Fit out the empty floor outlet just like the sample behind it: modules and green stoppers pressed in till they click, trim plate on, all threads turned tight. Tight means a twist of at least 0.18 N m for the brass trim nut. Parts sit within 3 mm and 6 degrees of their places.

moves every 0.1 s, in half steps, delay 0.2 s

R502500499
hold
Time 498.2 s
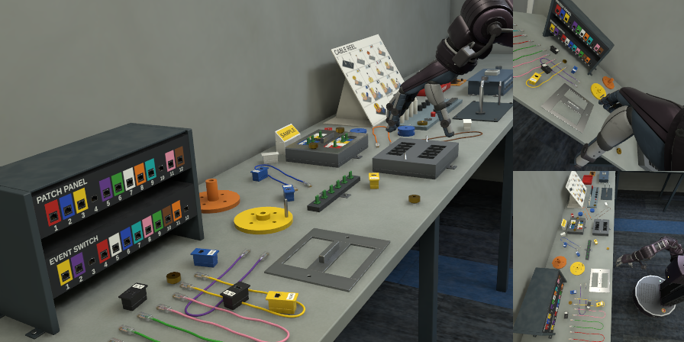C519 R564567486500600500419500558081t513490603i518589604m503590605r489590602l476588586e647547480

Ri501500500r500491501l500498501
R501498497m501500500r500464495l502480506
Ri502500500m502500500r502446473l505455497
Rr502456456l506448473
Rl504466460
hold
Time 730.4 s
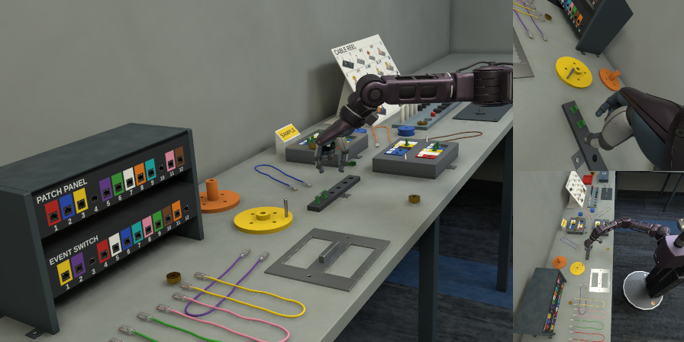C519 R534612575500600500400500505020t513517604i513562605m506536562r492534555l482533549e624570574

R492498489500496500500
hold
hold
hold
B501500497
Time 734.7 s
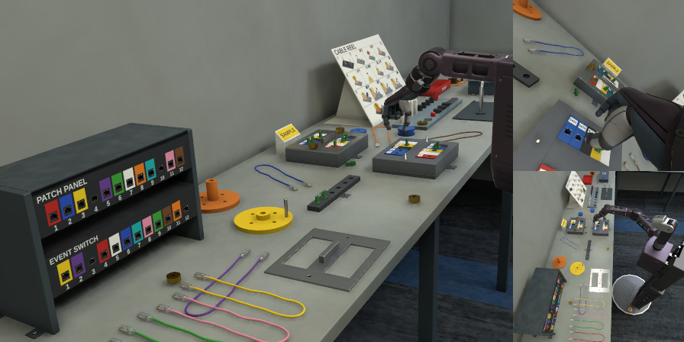C519 R586605636500600500421500562020t513517604i513562605m506536562r492534556l482533550e657566581

B509479534
B514468551
R503504505500502500500 B518461561
B520457568
B519458567
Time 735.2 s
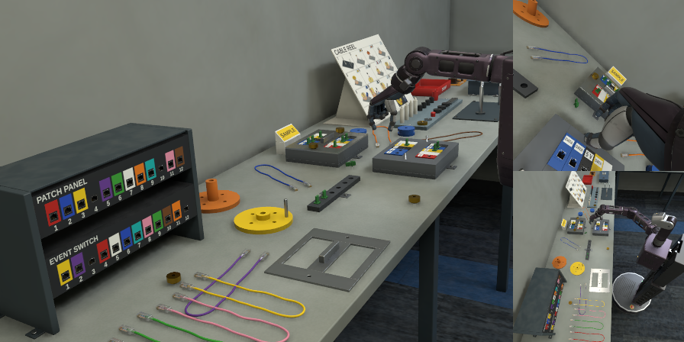C519 R575605639500600500415500553020t513517604i513562605m506536562r492534556l482533550e653567590

B517462562
B514469552
B510478536
B505489518
hold
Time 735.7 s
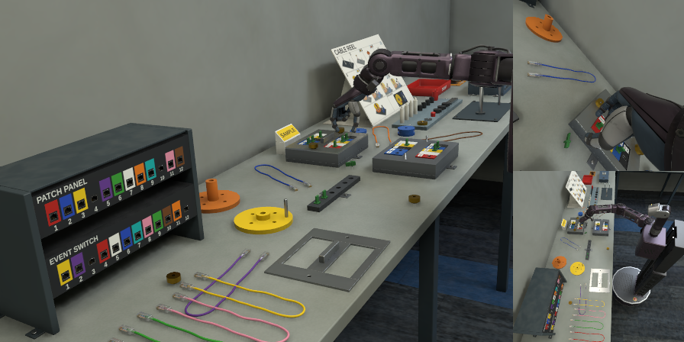C519 R551606642500600500406500534020t513517604i513562605m506536562r492534556l482533550e637566612

hold
hold
hold
hold
hold
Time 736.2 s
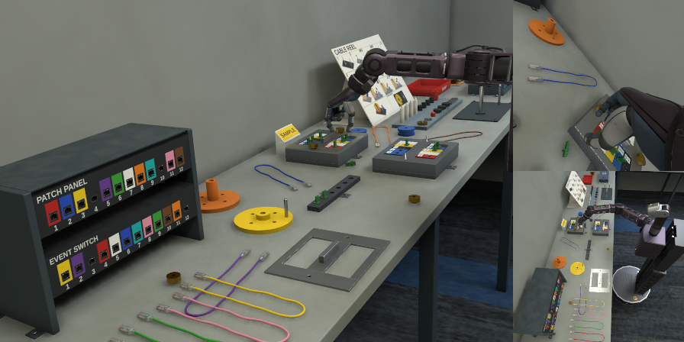C519 R549605641500600500405500532020t513517604i513562605m506536562r492534556l482533550e635566614

hold
R503498496500512500500
R507498496500526500500
R512498496500544500500
R513498495500556500500
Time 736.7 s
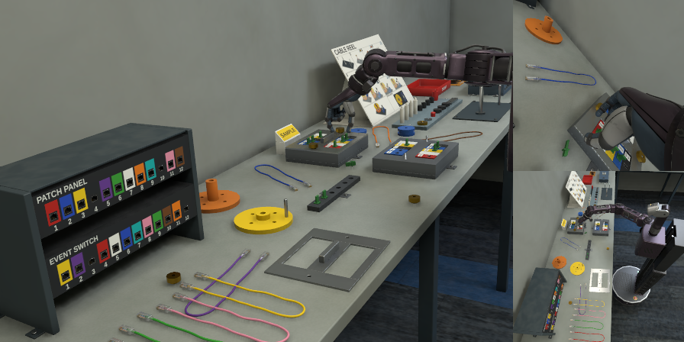C519 R549606642500600500407500536020t513517604i513562605m506536562r492534556l482533550e635566614

R515498494502564499500
R516498496502570499500
R516498496500574500500e483474498
R516500496500576500500e475458495
R518508495500576500500e467452493
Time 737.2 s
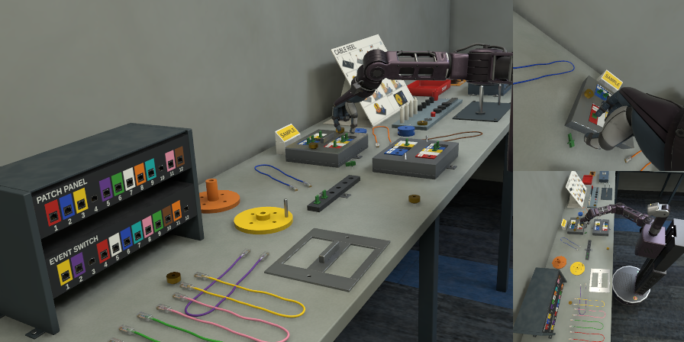C519 R553606641500600500436500577020t513517604i513562605m506536562r492534556l482533550e636566615

R517522493500572500500
R516548496500564500500
R512570496500550500500e459492486
R508570498502532499500e464490487
R504554498e475494491
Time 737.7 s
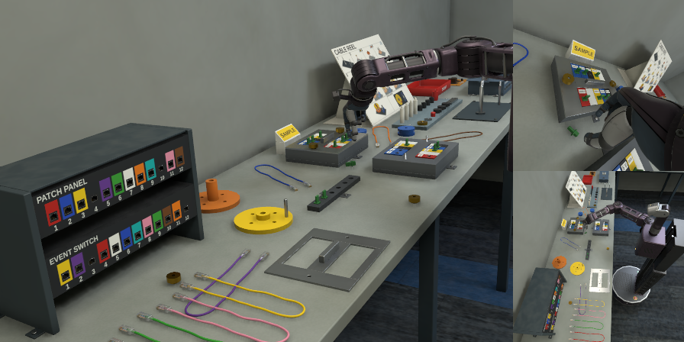C519 R557612641500600500489500599020t513517604i513562605m506536562r492534556l482533550e629560613

R503532496500504500500e489502497
hold
R501500497
hold
hold
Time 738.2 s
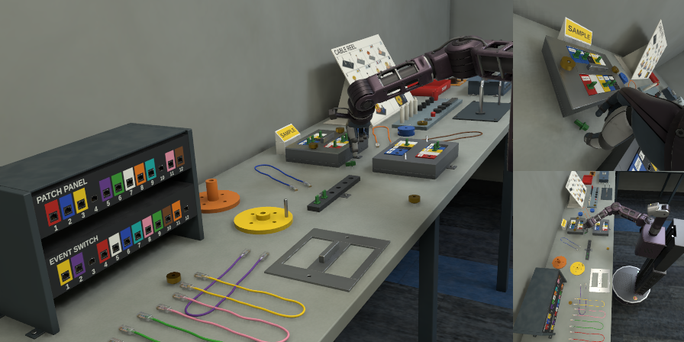C519 R558622641500600500499500600020t513517604i513562605m506536562r492534556l482533550e624558611

R499508498
R501518497e495502498
R501524497e494502497
R499522498e491500496
R499524498
R501522497
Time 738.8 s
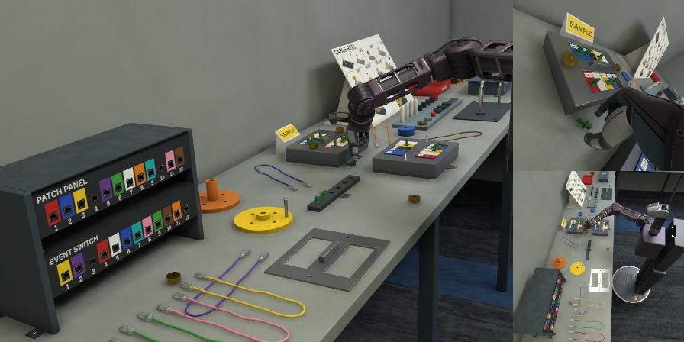C519 R558625641500600500499500600020t513517604i513562605m506536562r492534556l482533550e623559610

R501516497
hold
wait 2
Rt500505500i500496500
hold
Rt500505500i500495500
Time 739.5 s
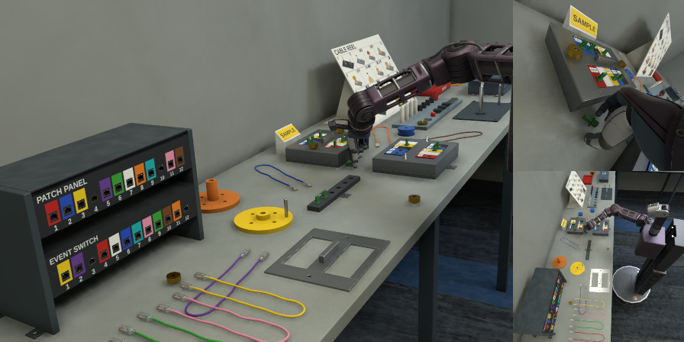C519 R557629641500600500499500600020t513517604i513562605m506536562r492534556l482533550e621561610

Rt500504500i500495500
Rt500504500
Rt500504500i500495500
Rt500504500i500495500
Rt500504500i501495500
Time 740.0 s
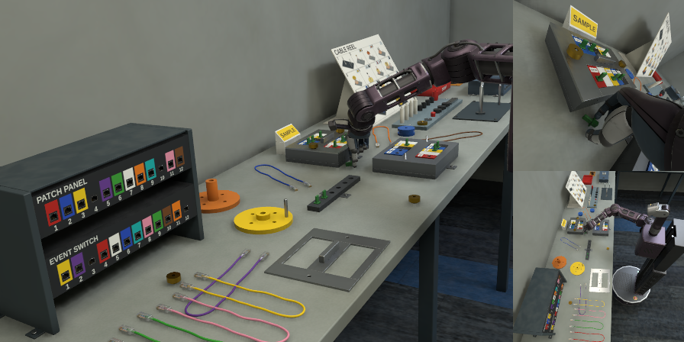C519 R557629641500600500499500600010t513523605i513555605m506536562r492534556l482533550e621561610

Rt500504500i501495500
Rt500505500i501495500
Rt499505500i500495500
Rt499505500i500495500
Rt500502499i500497499
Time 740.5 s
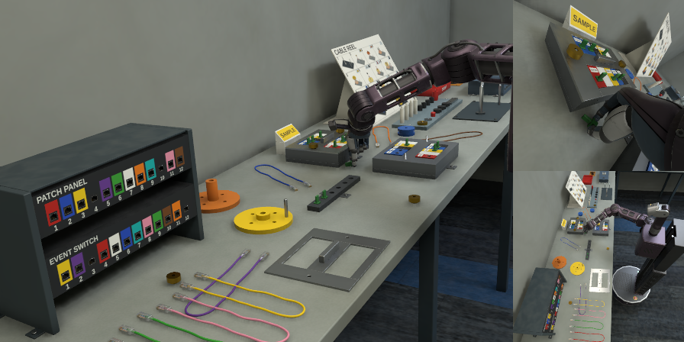C519 R558629641500600500499500600001t513529605i514548606m506536562r492534556l482533550e621561610

Rt501507497i501493497m500500499r500500499l500500499
Rt502511496i502489495m500500497r500500497l500500498
hold
Rt501509497i501491497m500500497l501500498
Rt501506498i501495498m500500497r500500498l501500498
